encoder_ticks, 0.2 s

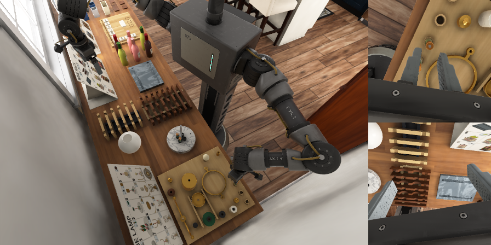R joints 139 40 -129 108 -75 33 149, 483 -344 419, 0 0 -100, 0 -100 0, 110. L joints 87 69 -119 127 -74 -27 54, 327 469 103, 2 20 -98, 100 -7 0, 26. Torso joints 823. Base. Camera 678 430 1079, -36 -33 -87, -69 72 0
3632,2508,578,3281,1190,2418,3748,110,3040,2828,691,3492,1204,1745,2661,26,823,0,0,2048

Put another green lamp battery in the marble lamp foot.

3632,2508,577,3281,1190,2418,3748,110,3035,2840,693,3475,1213,1740,2630,26,823,0,0,2048
